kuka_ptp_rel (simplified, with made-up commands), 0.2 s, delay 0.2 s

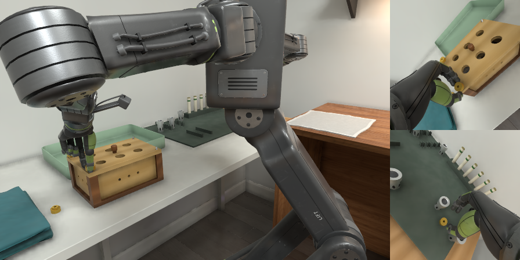R joints 104 132 -118 63 127 -53 -73, 49 -734 840, 0 0 -100, 98 -20 0, 35, tips 15 22 124, 24 72 125, 6 72 125, -10 40 66, -21 40 59. L joints 84 65 -107 124 59 -38 25, 402 175 886, 0 1 -100, -69 72 0, 21, tips 15 -27 124, 24 -65 126, 7 -62 125, -10 -40 66, -21 -39 60. Torso joints 437. Base. Camera -26 768 1192, 22 -92 -31, -97 -22 -3

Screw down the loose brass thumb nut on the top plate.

R: PTP_REL {A1 0.05, A2 -0.05, A3 -0.04, A4 -0.10, A5 0.02, A6 -0.04, A7 -0.04}
L: PTP_REL {A1 0.26, A2 -0.12, A3 0.11, A4 -0.89, A5 3.22, A6 1.05, A7 -5.09}
L: GRIP(3.7)
L: SET_thumb({thumb_x 0.5, thumb_y -4.4, thumb_z -1.3})
L: SET_index({index_x -0.5, index_y 5.4, index_z -0.8})
L: SET_middle({middle_x -0.5, middle_y 1.1, middle_z -0.5})
L: SET_ring({ring_x 0.0, ring_y 0.1, ring_z -1.3})
